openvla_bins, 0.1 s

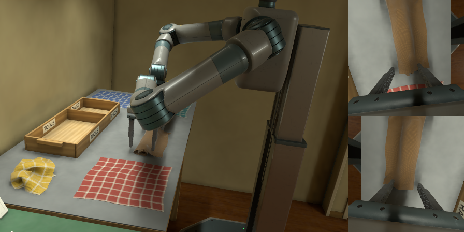R -99 46 1540, -10 94 33, -99 -14 9, 82. L -130 120 1324, -10 94 33, 99 14 -9, 82. Base. Camera 604, 10 -94 -34

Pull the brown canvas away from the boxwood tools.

128 130 128 128 128 128 164 127 130 128 128 128 128 163 128 128 128
